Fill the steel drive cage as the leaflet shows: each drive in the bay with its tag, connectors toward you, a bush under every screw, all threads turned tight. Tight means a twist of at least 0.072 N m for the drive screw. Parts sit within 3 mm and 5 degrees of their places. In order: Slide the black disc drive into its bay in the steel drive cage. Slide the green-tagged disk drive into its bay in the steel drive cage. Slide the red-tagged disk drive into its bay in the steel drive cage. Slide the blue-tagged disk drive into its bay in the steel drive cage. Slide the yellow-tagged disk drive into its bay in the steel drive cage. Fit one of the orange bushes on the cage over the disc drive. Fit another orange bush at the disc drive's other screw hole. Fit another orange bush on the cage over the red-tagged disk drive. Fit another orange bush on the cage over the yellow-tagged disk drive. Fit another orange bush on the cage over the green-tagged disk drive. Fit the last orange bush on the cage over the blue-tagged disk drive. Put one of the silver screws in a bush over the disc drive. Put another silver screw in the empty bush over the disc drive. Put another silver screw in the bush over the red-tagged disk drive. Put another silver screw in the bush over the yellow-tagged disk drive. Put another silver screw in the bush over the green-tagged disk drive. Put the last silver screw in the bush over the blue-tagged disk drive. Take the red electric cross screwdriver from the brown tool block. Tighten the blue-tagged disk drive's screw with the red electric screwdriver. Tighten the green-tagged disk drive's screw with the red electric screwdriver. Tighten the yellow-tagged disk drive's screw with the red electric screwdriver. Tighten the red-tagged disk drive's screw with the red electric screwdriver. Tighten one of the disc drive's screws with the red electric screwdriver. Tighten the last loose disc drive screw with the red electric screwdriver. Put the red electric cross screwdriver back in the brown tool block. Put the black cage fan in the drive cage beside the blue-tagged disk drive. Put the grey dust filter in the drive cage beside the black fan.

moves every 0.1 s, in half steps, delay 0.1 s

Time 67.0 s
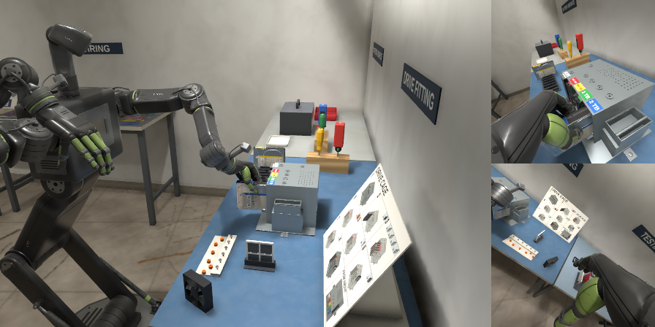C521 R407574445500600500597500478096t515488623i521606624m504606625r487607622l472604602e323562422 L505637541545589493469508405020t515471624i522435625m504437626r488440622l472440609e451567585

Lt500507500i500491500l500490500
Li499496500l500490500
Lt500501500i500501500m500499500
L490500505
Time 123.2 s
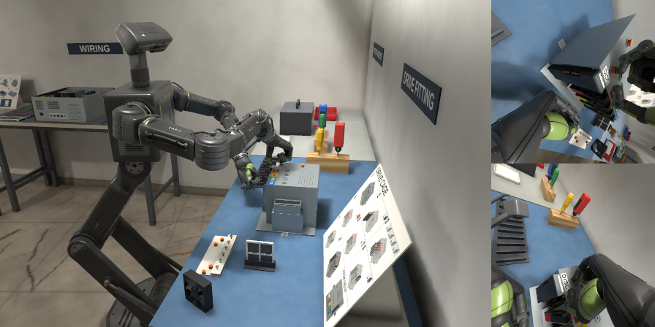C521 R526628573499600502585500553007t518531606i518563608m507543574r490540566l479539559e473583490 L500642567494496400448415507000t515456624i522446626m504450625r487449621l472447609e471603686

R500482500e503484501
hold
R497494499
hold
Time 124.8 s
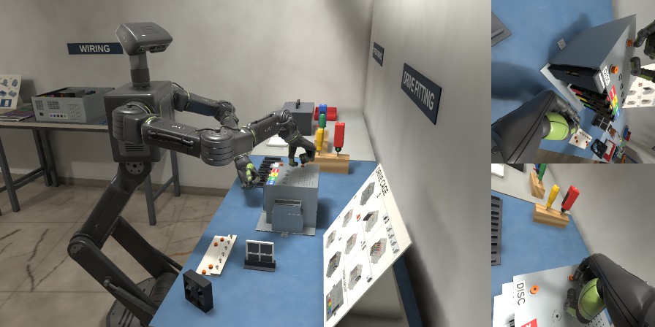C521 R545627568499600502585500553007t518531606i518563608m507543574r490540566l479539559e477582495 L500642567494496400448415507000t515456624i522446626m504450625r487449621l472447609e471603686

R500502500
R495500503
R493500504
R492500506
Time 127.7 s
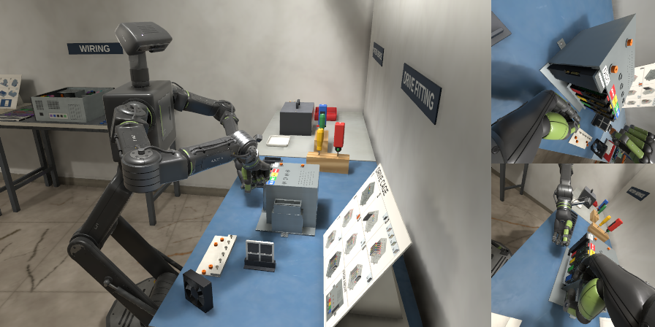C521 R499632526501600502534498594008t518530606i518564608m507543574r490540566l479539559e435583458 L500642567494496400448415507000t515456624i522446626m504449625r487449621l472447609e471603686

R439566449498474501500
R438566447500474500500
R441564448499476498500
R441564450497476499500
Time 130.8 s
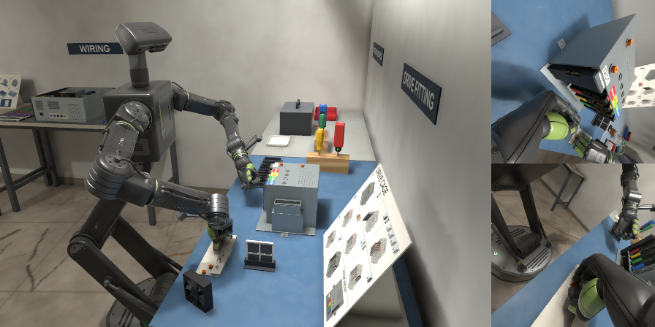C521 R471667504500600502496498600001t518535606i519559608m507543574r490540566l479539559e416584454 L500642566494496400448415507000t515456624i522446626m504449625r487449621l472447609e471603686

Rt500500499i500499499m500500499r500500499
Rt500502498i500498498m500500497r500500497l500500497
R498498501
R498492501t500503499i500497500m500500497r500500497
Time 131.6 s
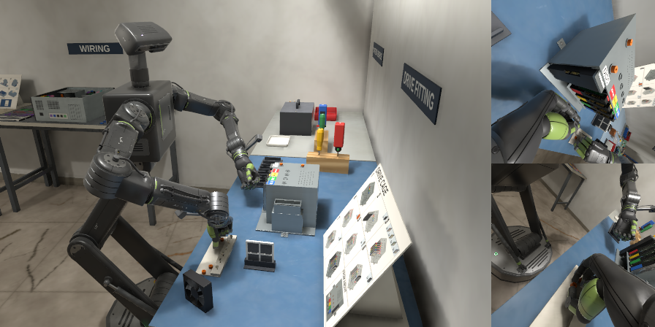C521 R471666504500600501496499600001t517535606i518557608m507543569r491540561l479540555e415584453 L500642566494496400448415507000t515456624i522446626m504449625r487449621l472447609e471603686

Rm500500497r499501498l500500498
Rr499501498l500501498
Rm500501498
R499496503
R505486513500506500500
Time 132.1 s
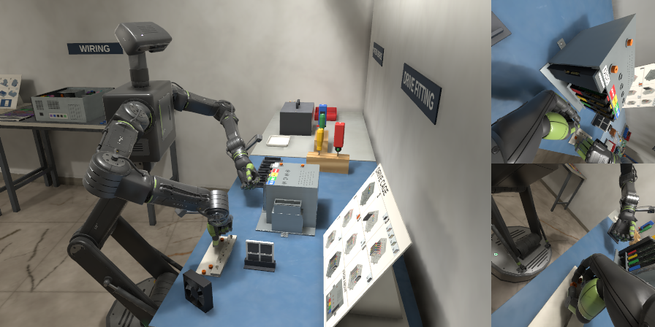C521 R471665504500600501496499600000t518535606i519557608m507544565r490541558l479541552e415583453 L500642566494496400448415507000t515456624i522446626m504449625r487449621l472447609e471603686

R513474525500512500500
R523460540500518500500
R532450551500524500500
R536440560500530500500e519492501 Li499503499
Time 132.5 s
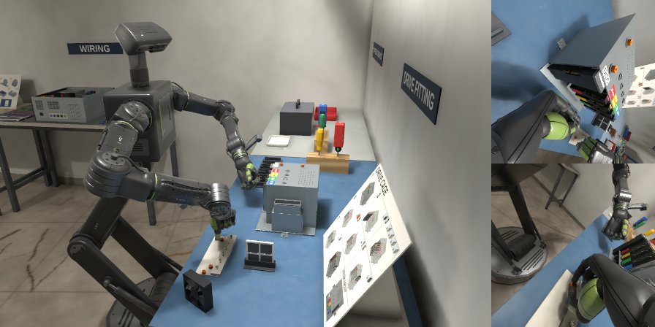C521 R475658510500600501507499600001t518535606i519557608m507545564r490541558l478541552e416583454 L500642566494496400448415507000t515456624i522446626m504449625r487449621l472447609e471603686

R539434565500534500500
R541432569500534500500
R539432570503534501500
R541432569503534501500 Li500503499
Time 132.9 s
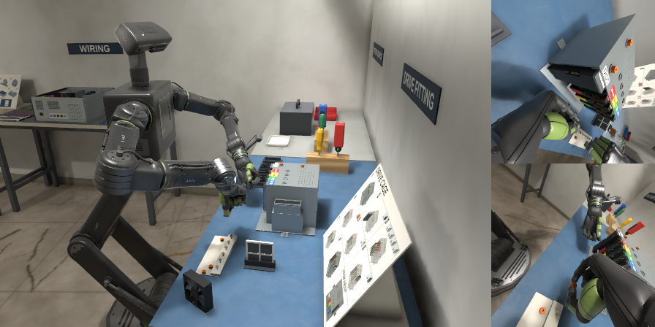C521 R483647522500600501528499596001t518535606i519557608m507545564r490541558l478541552e421582454 L500642567494496400448415507000t515456624i521446626m504450625r487449621l472447609e471603686

R541434569501534502500
R546434569500536500500
R549440567500536500500
R560452566500536500500
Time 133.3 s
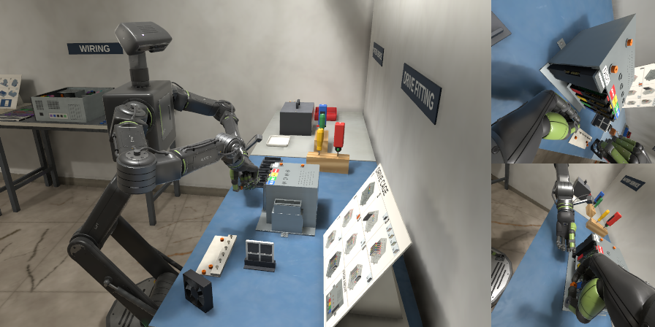C521 R493632537500600501552499585001t518535606i519557608m507545564r490541558l478541552e434583458 L500642566494496400448415507000t515456624i521446626m504450625r487449621l472447609e471603686

R571464562500534500500e588500546
R579478555502532499500e585496554
R583490549500530500500e578500558
R585496545500530500500
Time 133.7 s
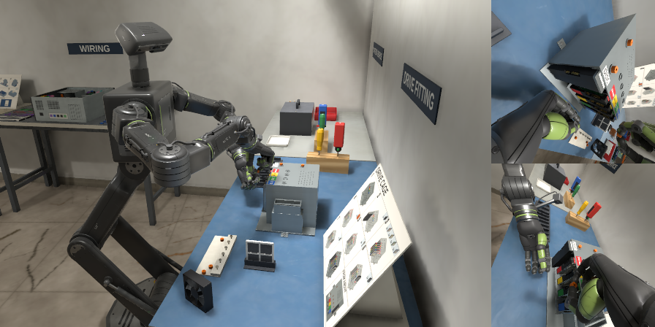C521 R511625551500600502574499567001t518535606i519557608m507545564r490541558l478541552e456584471 L500642567494496400448415507000t515456624i521446626m504450625r487449621l472447609e471603686

R586498543500528500500
R577502538500526500500
R563504532499522498500
R540512520499514498500
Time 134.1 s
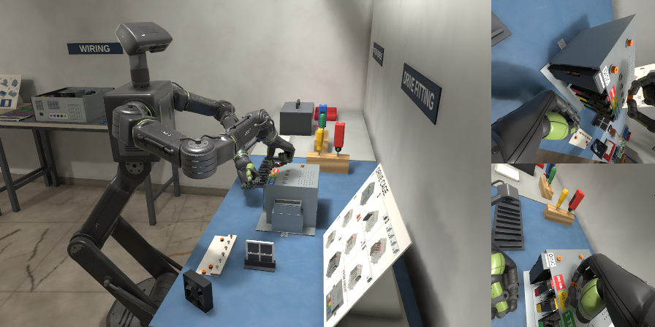C521 R527624559499600502585500553001t518535606i519557608m507545564r490541558l478541552e467584481 L500642567494496400448415507000t515456624i521446626m504450625r487449621l472447609e471603686

R518518508
R505514502502502499500
hold
hold
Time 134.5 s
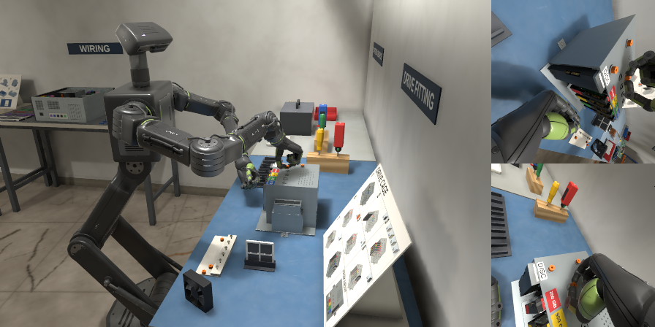C521 R533627562499600502588500547001t518535606i519557608m507545564r490541558l478541552e470586486 L500642567494496400448415507000t515456624i521446626m504450625r487449621l472447609e471603686

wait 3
R497498499
hold
R497498499
hold
hold
R499502498
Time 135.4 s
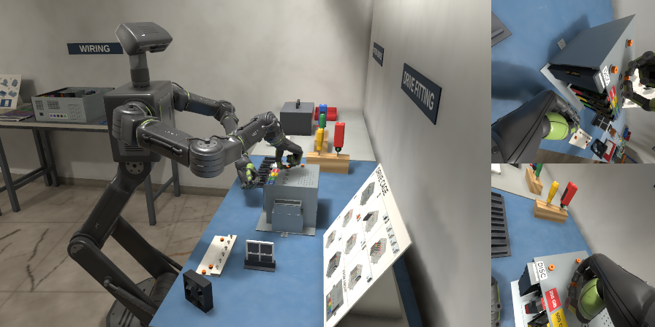C521 R533628562500600502588499547001t518535606i519557608m507545564r490541558l478541552e470586486 L500642567494496400448415507000t515456624i521446626m504450625r487449621l472447609e471603686

R501504497
R499504498
R497504499
R497504499
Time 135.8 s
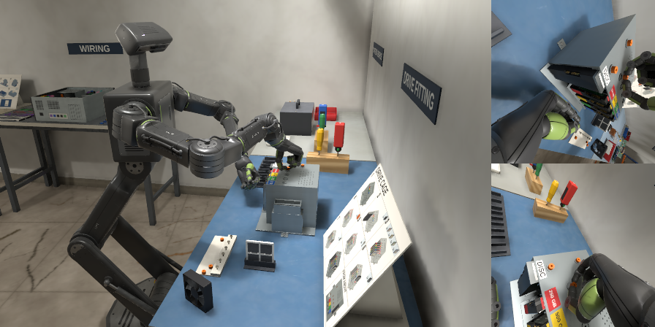C521 R534629561500600502588499547001t518535606i519557608m507545564r490541558l478541552e470587486 L500642567494496400448415507000t515456624i521446626m504450625r487449621l472447609e471603686

Rt500502499i500497498r500501499
R498500501t500501500i500499500r500501500
Rt500499500i500501500r500499500
Rt500496501i500503500r500499500
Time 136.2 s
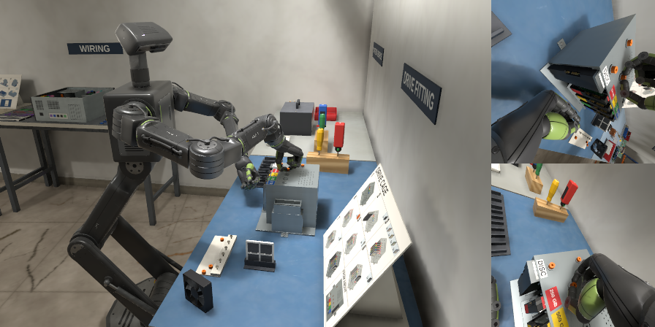C521 R534629561500600502588499547001t518535606i518557608m507545564r490542557l478541552e470587486 L500642567494496400448415507000t515456624i521446626m504450625r487449621l472447609e471603686

Rt500496500i500504500
hold
Ri500503500m500500501r500500501l500500501
Rm500499505r500500504l500500503
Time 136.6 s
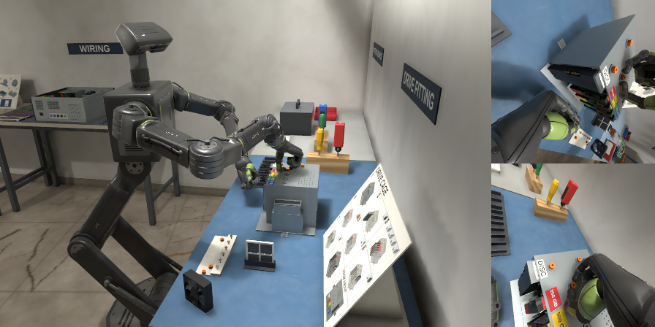C521 R534629561500600502588499547007t518531606i518561608m507545564r490541558l478541552e470587486 L500642567494496400448415507000t515456624i521446626m504450625r487449621l472447609e471603686

Rm500499507r500499504l500499503
R497492499i499500500m500499507r500498503l500499503
R497486499i499500500m499500505r500499503
R498480501l500500502
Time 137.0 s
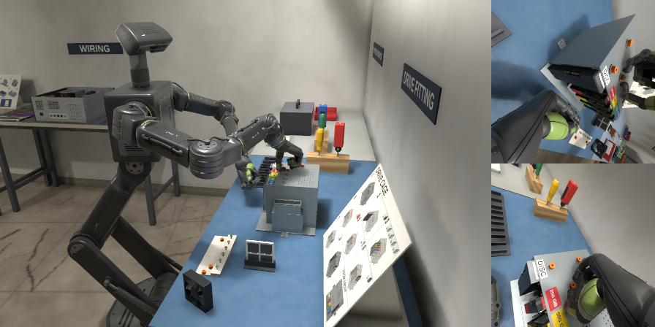C521 R534629561500600502588499547007t518531606i518563608m507543572r490539562l478540556e470587486 L500642567494496400448415507000t515456624i521446626m504450625r487449621l472447609e471603686

R498478501r500500502
R498484501r500500502l500500502
Rm500500501
Rr500501501
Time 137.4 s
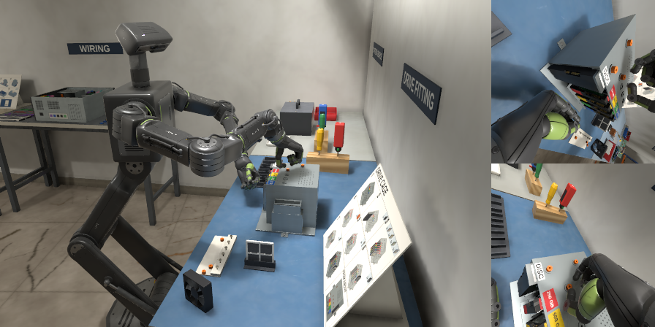C521 R534626561500600502588499547007t518531606i518563608m506543574r490539565l478540558e470586486 L500642567494496400448415507000t515456624i521446626m504450625r487449621l472447609e471603686

Rr500501501l501499502
R496498497
R487500493l501499501
R480502488
R482506487
R485510492
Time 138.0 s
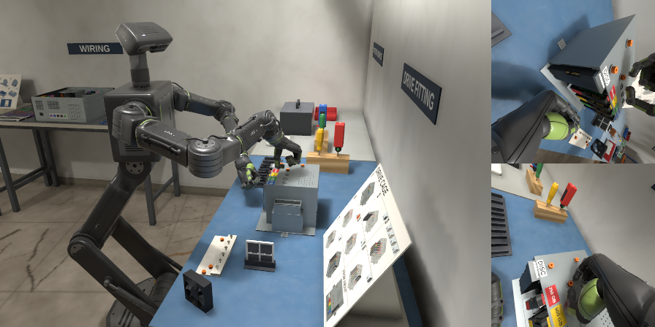C521 R532626560500600502588499547007t518531606i518563608m506543574r490540566l479539560e469586484 L500642567494496400448415507000t515456624i521446626m504450625r487449621l472447609e471603686

R491508496
hold
R499500503 Li500502499
R500500504
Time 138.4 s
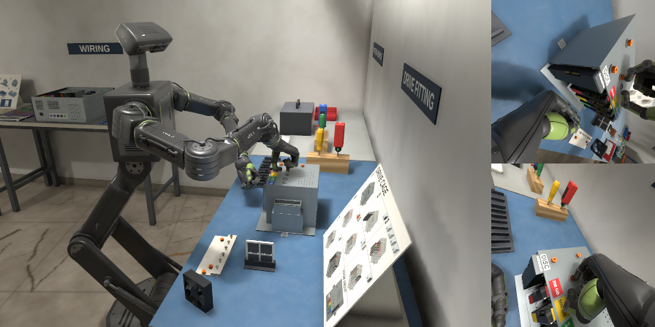C521 R530628559500600502588499547007t518531606i518563608m506543574r490540566l479539560e467587482 L500642567494496400448415507000t515456624i521446626m504450625r487449621l472447609e471603686

R500500504
R499498503
R498494501
R498490501
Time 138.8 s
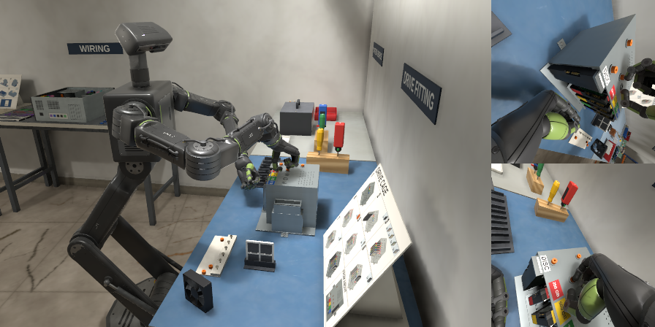C521 R530628559500600502588499547007t518531606i518563607m506543574r490540566l479539560e468587483 L500642567494496400448415507000t515456624i521446626m504449625r487449621l472447609e471603686

R498486501 Li500503499
R497484499
R497488499
hold
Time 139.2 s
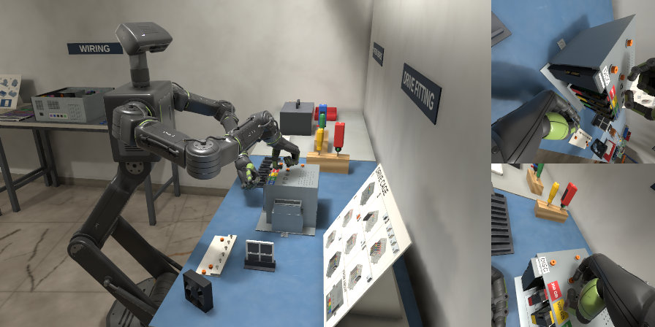C521 R530626559500600502588499547007t518531606i518563608m506543574r490540566l479539560e468586483 L500642567494496400448415507000t515456624i522446626m504449625r487449621l472447609e471603686

Li499503499
hold
R498500501
R494506501e500498500
R491514500e500498500
R494510501e500502500
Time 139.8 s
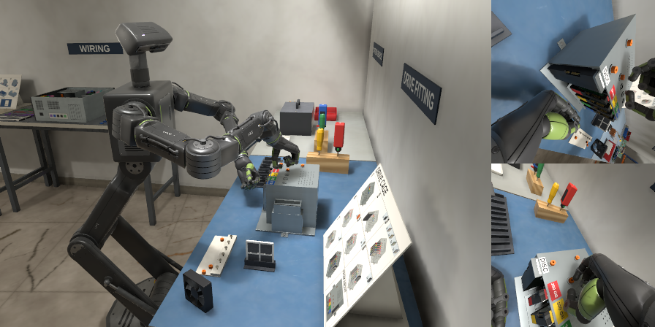C521 R530626559500600502588499547007t518531606i518563608m506543574r490540566l479539560e468586483 L500642567494496400448415507000t515456624i521446626m504449625r487449621l472447609e471603686

hold
R500500500
R502500499
R503500501
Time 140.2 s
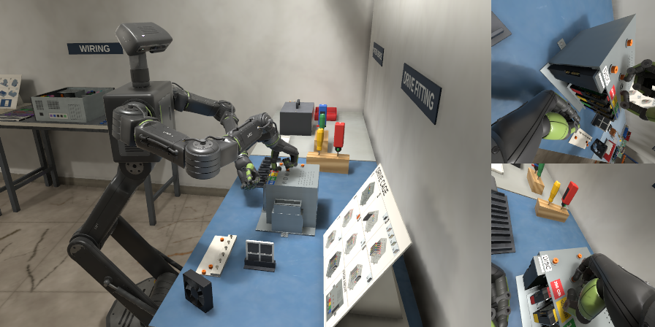C521 R530628559500600502588499547007t518531606i518563608m506543574r490540566l479539560e468586482 L500642567494496400448415507000t515456624i521446626m504450625r487449621l472447609e471603686

R503498501
R502494499
R499490498
R497486499
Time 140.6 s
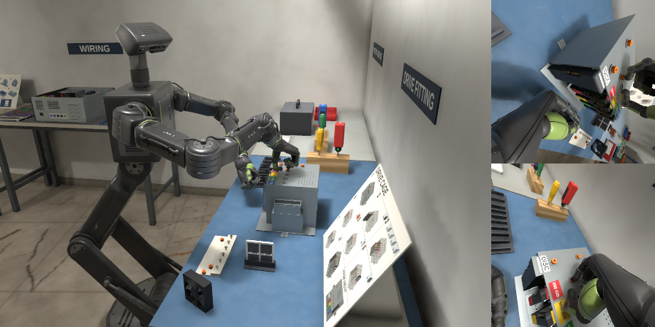C521 R530628559500600502588499547007t518531606i518563608m506543574r490540566l479539560e468586483 L500642567494496400448415507000t515456624i521446626m504449625r487449621l472447609e471603686

R496484500
R496488502
hold
hold
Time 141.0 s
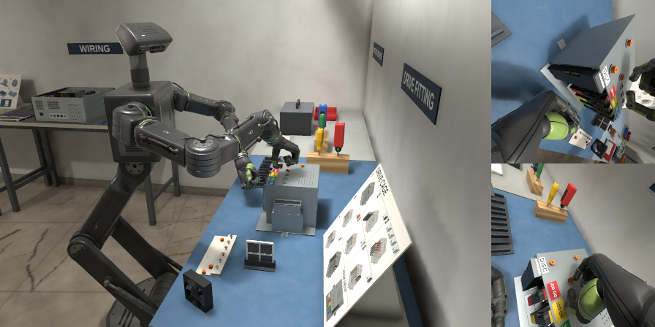C521 R530625559500600502588499547007t518531606i518563608m506543574r490540566l479539560e468585483 L500642567494496400448415507000t515456624i521446626m504450625r487449621l472447609e471603686

hold
R486494487500496500500t500499500i500501500
R471488475500490500500
R456482460500484500500
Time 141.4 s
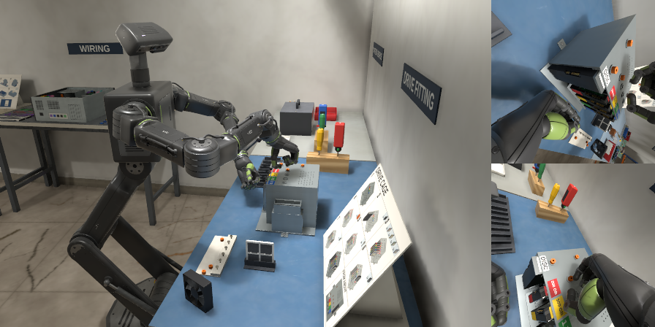C521 R528625558500600502587499549008t518530606i518564608m506543574r490540566l479539560e467585481 L500642567494496400448415507000t515456624i521446626m504449625r487449621l472447609e471603686

R443478449500478500500
R433476438500474500500
R428476432500470500500
R427484430500470500500
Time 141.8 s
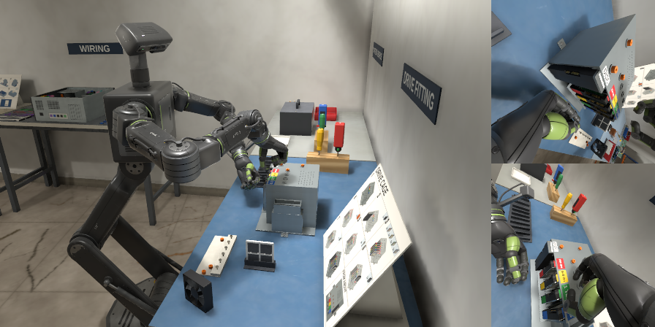C521 R516620546500600502577499563009t518530606i518564608m506543574r490540566l479539560e456583470 L500642567494496400448415507000t515456624i521446626m504449625r487449621l472447609e471603686

R427498430500470500500
R429522436500472500500
R434544440500474500500
R441564448499476503500
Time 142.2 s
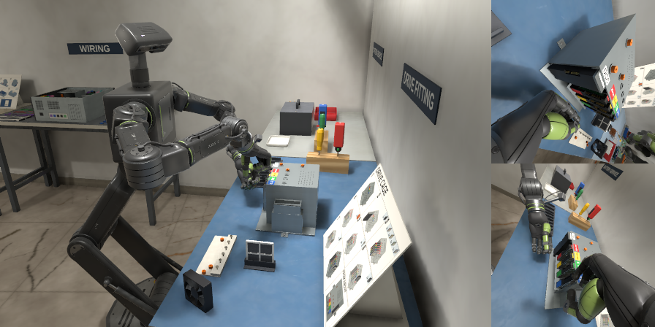C521 R500623531501600502562498579009t518530606i518564608m506543574r490540566l479539560e436581458 L500642567494496400448415507000t515456624i521446626m504449625r487449621l472447609e471603686

R446576454499478503500
R450580457498480501500
R450580457499480498500
R450578457499480498500
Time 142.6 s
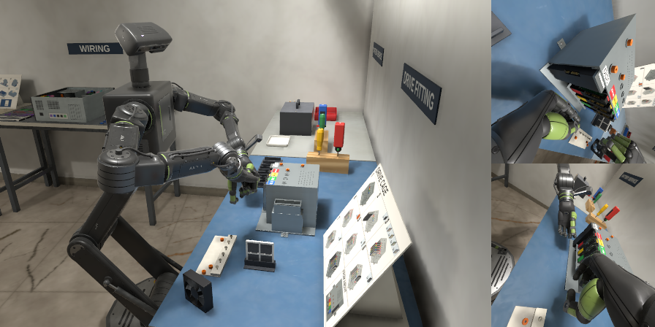C521 R487642520500600502546499589009t518530606i518564608m506543574r490540566l479539560e419581454 L500642566494496400448415507000t515456624i521446626m504450625r487449621l472447609e471603686

R450578457498480501500
R454572461498482501500
R460562467500484500500
R471544475499488498500
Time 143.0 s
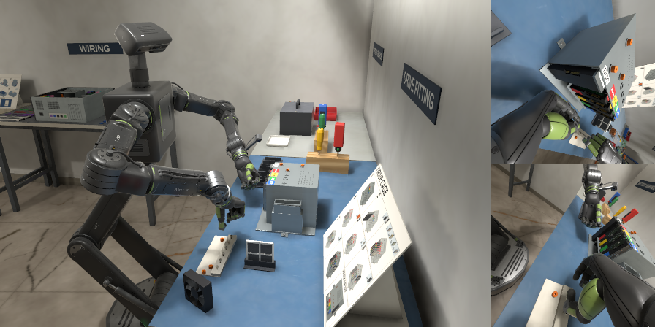C521 R479656512499600501536499593009t518530606i518564608m506543574r490540566l479539560e414581453 L500642566494496400448415507000t515456624i521446626m504449625r487449621l472447609e471603686

R480530484497492499500
R490514494
R496502500500498500500
R496498502
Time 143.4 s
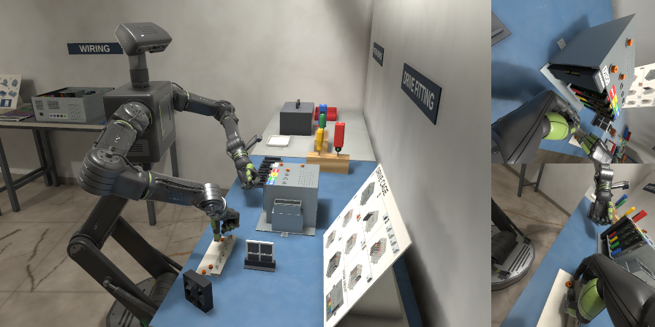C521 R475662508500600501531499595009t518530606i518564608m506543574r490540566l479539560e412581453 L500642566494496400448415507000t515456624i521446626m504450625r487449621l472447609e471603686

hold
R499500503
R500510509
R501520515
R500524513
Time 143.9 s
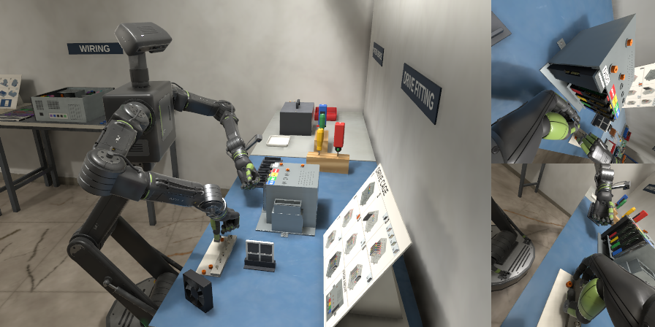C521 R475663509500600501530499595009t518530606i518564608m506543574r490540566l479539560e413582453 L500642566494496400448415507000t515456624i521446626m504450625r487449621l472447609e471603686

R499520507
R497510504
hold
Rt499505500i500496500
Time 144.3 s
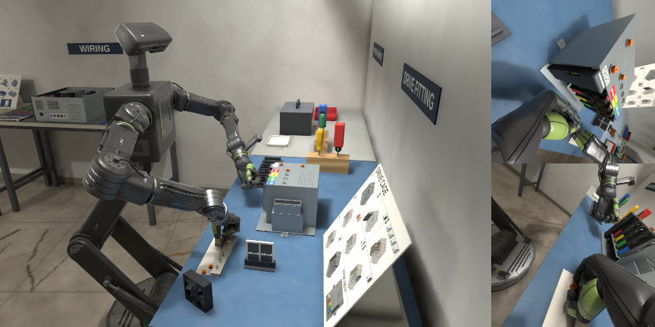C521 R476667511500600501530499595008t518530606i518564607m506543574r490540566l479539560e415584453 L500642566494496400448415507000t515456624i521446626m504449625r487449621l472447609e471603686

hold
Rt500504500
R498500501t500502500i500496501
Ri500496501
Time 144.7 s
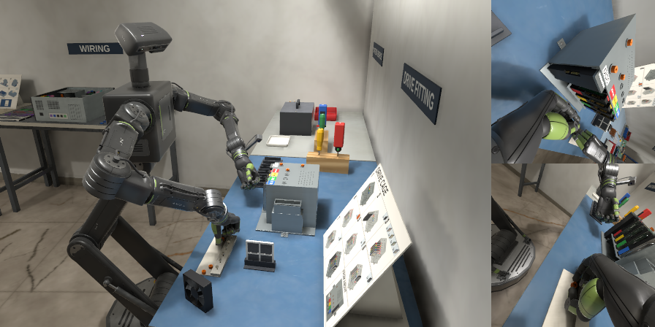C521 R476667511500600501531499595002t517534606i518560607m506543574r490540566l479539560e415584453 L500642567494496400448415507000t515456624i521446626m504450625r487449621l472447609e471603686

Rt500502500
Rt500499500i500499500
Rt501501498i501498498m500500498r500500498l500500498
R497500499t501502498m500500497r500500497 Li500502499
